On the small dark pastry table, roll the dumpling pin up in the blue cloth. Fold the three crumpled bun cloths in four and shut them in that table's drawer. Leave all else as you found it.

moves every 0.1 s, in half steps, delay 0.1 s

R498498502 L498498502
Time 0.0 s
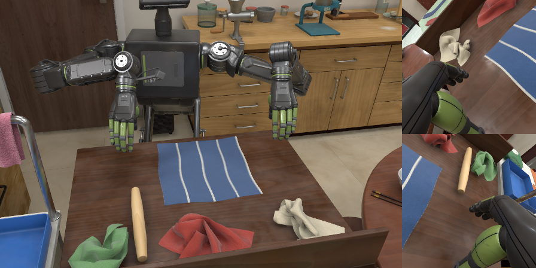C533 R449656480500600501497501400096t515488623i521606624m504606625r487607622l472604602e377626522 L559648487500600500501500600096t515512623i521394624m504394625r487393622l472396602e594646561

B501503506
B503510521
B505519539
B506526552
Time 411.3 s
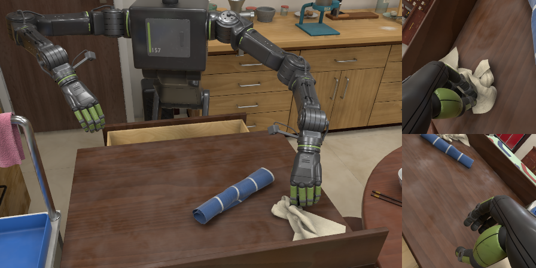C533 R422648487516599502565491425036t515521624i521573626m504572625r488573622l472575609e349596561 L569674431508599489535507593000t516451623i521443625m503454625r487453622l473451610e581623533

L500484504502494502500
L498482504502494502500
L500484502
L498486502502496500500
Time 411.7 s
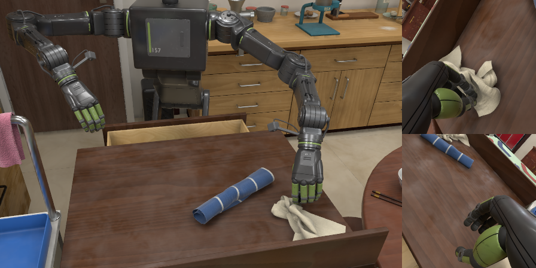C533 R422647487516599502565491425036t515521624i521573626m504572625r488573622l472575609e349596561 L569671431507599492531505595000t516451623i521443625m503454625r487453622l473451610e581621533

L498488502
L500492502502498500500
L500494502
Lt500496498i499505499m501498499r500496500l500496500
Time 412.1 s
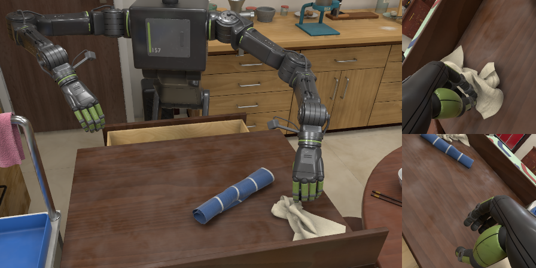C533 R422648487516599502565491425036t515521624i521573626m504572625r488573622l472575609e349596561 L569670431507600494529504596000t516451623i521443625m503454625r487453622l473451610e581620532

hold
Lt500500499i499504499m501497500
Lt500501500i500503499m500498500
Lt499502500r500499500
L500496502500494502500t499509501i500497500m499491502r500493501l498494501
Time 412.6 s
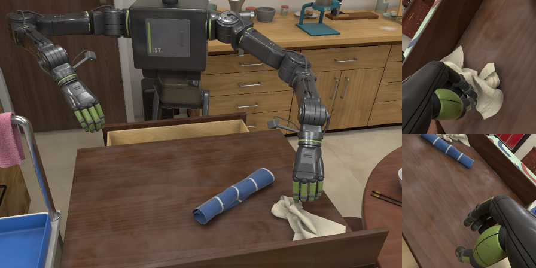C533 R422648487516599502565491425036t515521624i521573626m504572625r488573622l472575609e349596561 L569670431507600494529504596000t516452623i521442626m504452624r487449622l473447610e581620532

L500494502500490502500t499522502i500486500m499478503r500482501l497483501
L500492504500484500500t499527502i500484500m499477502r500479500l500477500
L498492504500480500500t499524500i500483500m500479499r500479499l501481499
L498490502498474502500i500491500m501488499r500488499l502489499
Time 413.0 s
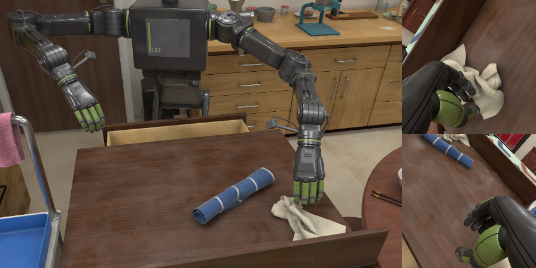C533 R422648487516599502565491425036t515521624i521573626m504572625r488573622l472575609e349596561 L569669431507600495522504597023t515471625i521431626m503434627r487434623l470431611e581620532

L500490502498472502500t500507499r500494499l501495499
L500492504500472502500
L498494504500472502500
L498494504500470504500l500499500
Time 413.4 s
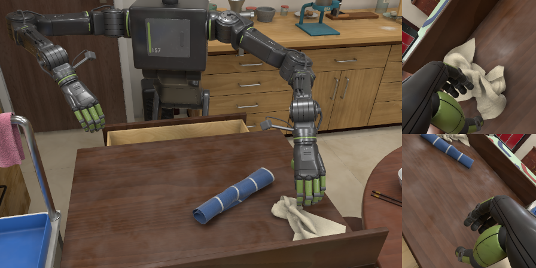C533 R422648487516599502565491425036t515521624i521573626m504572625r488573622l472575609e349596561 L569668432507600496503504600047t515484624i521422626m504422626r487422621l472420609e582619533

L498494504500470504500
L498496504500472502500
L498498504500472502500
L498498504500472502500e491492489
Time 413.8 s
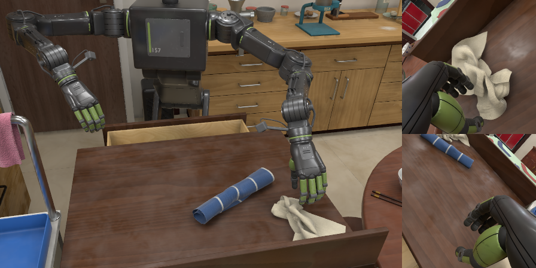C533 R422648487516599502565491425036t515521624i521573626m504572625r488573622l472575609e349596561 L569667432505600497481504598048t515485624i521422626m504422626r487421621l472419609e581619532

L498500504500472502500
L498500504500472502500
L496502506500472504500
L498502506500472504500
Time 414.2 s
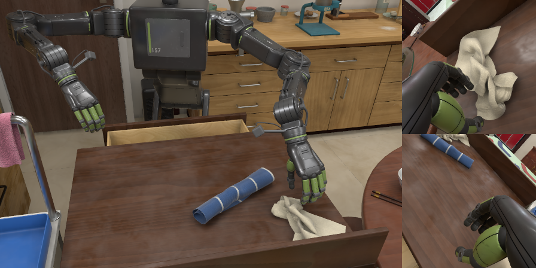C533 R422648487516599502565491425036t515521624i521573626m504572625r488573622l472575609e349596561 L569668433504600498460503592048t515485624i521422626m504422626r487421621l472419609e579619530

L498502504500476502500
L498502504502482500500
L500500504502488500500
L500498502500494500500
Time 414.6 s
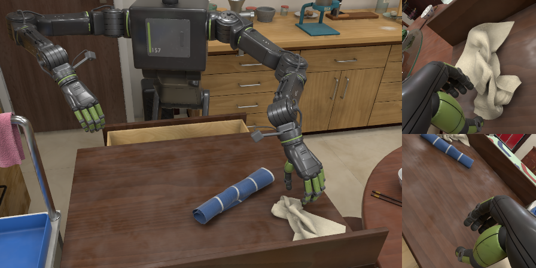C533 R422648487516599502565491425036t515521624i521573626m504572625r488573622l472575609e349596561 L568669433502600499445502583048t515485624i521422626m504422626r487421621l472419609e577619528

hold
hold
L498498502500498500500
L498502504500494500500
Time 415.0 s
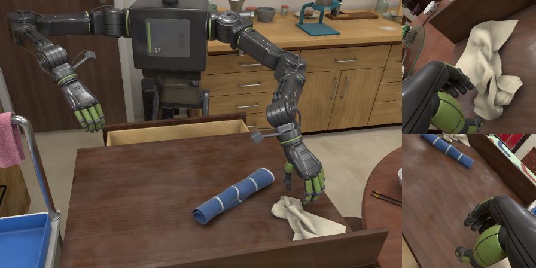C533 R422648487516599502565491425036t515521624i521573626m504572625r488573622l472575609e349596561 L568669434502600500442502582048t515485624i521422626m504422626r487421621l472419609e576619528

L498504506498490500500
L499508508498486500500
L498506506500486500500
L498506504500488500500
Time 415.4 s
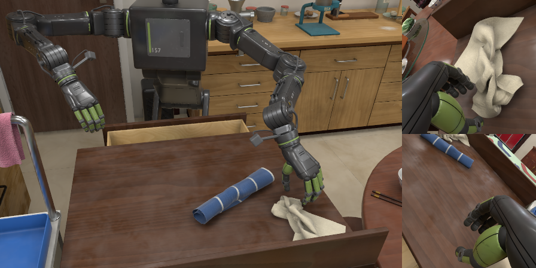C533 R422648487516599502565491425036t515521624i521573626m504572625r488573622l472575609e349596561 L568670434502600499436502577048t515485624i521422626m504422626r487421621l472419609e576620528

L500506504500490500500
L500508502
L500508502
L500508502
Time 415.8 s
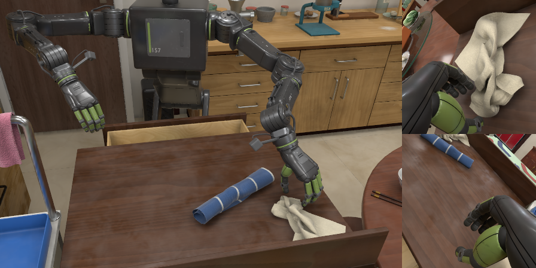C533 R422648487516599502565491425036t515521624i521573626m504572625r488573622l472575609e349596561 L568672435502600499431502573048t515485624i521422626m504422626r487421621l472419609e574621527

L500508502
L500508502
L500508502
L500508502
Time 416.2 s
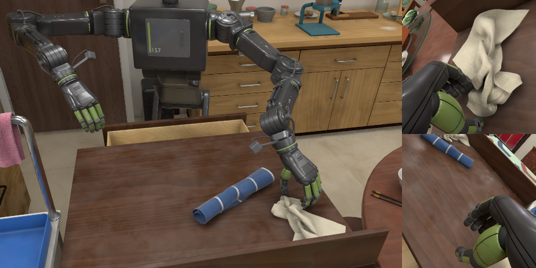C533 R422648487516599502565491425036t515521624i521573626m504572625r488573622l472575609e349596561 L568675435502600499432502573048t515485624i521422626m504422626r487421621l472419609e574622527

L500498502
Lt501500501
hold
hold
